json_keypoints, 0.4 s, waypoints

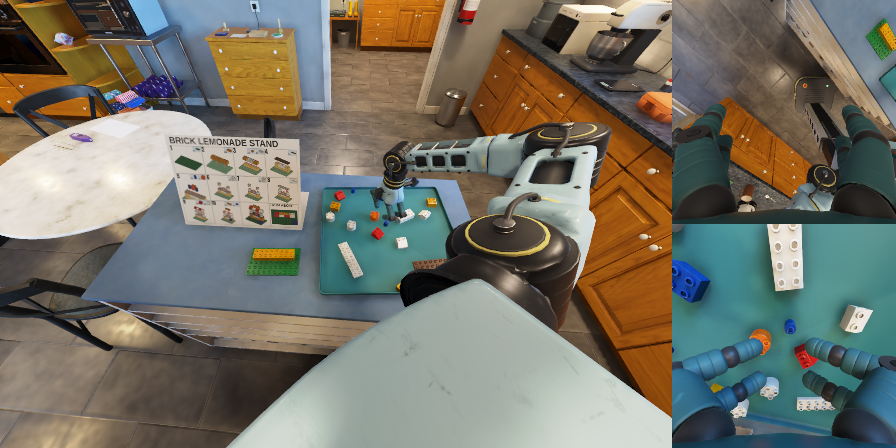R 368 -499 67, 0 1 -100, -94 34 0, 34, tips 19 -25 109, 19 25 110, -19 25 110, -19 -25 110. L 355 353 565, 0 0 -100, 0 -100 0, 112, tips 19 66 131, 19 -66 131, -19 -66 131, -19 66 131. Base. Head -41 52. Camera 108 -50 646, 46 -40 -79, -66 -75 0
{"right": {"points": [367.4, -500.3, 187.2, 393.2, -508.5, 67.1, 342.0, -490.0, 67.2], "thumb": [18.6, -25.1, 109.4], "index": [18.6, 25.4, 109.7], "middle": [-18.6, 25.3, 109.6], "ring": [-18.6, -24.9, 109.7]}, "left": {"points": [354.8, 353.0, 684.9, 354.5, 287.0, 565.0, 354.5, 418.7, 564.8], "thumb": [18.6, 66.1, 131.1], "index": [18.6, -66.1, 131.0], "middle": [-18.6, -66.1, 131.0], "ring": [-18.6, 66.1, 131.1]}, "base": [0.0, 0.0, 0.000], "head": [-0.722, 0.915]}

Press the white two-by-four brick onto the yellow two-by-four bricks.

{"right": {"points": [332.9, -582.5, 163.2, 358.8, -589.5, 43.1, 306.4, -576.1, 43.2], "thumb": [18.6, -25.5, 109.4], "index": [18.6, 26.2, 109.7], "middle": [-18.6, 26.0, 109.3], "ring": [-18.6, -24.8, 109.5]}, "left": {"points": [355.1, 352.6, 684.9, 354.7, 286.6, 564.9, 354.7, 418.3, 564.8]}, "base": [-0.1, 0.0, 0.000], "head": [-0.719, 0.915]}
